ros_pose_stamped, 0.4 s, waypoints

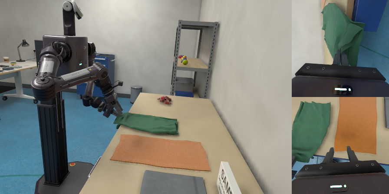R 446 -196 984, 51 10 -85, 19 -98 0, 42. L 370 111 821, 92 -1 -40, -40 1 -92, 3. Base. Camera 711 -1271 1417, -11 95 -29, 99 13 6
right_pose: {position: {x: 0.4458, y: -0.1961, z: 0.9840}, orientation: {x: -0.958, y: -0.092, z: -0.270, w: 0.028}}
right_gripper: {position: 0.0422}
left_pose: {position: {x: 0.3697, y: 0.1107, z: 0.8207}, orientation: {x: -0.588, y: 0.596, z: -0.387, w: 0.387}}
left_gripper: {position: 0.0030}
base: {forward: 0.0000, left: 0.0000, turn_left: 0.000}

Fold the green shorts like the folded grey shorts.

right_pose: {position: {x: 0.4459, y: -0.1961, z: 0.9836}, orientation: {x: -0.958, y: -0.092, z: -0.270, w: 0.028}}
left_pose: {position: {x: 0.3648, y: 0.1113, z: 0.8129}, orientation: {x: -0.580, y: 0.587, z: -0.400, w: 0.399}}
left_gripper: {position: 0.0180}
base: {forward: 0.0007, left: 0.0000, turn_left: 0.000}
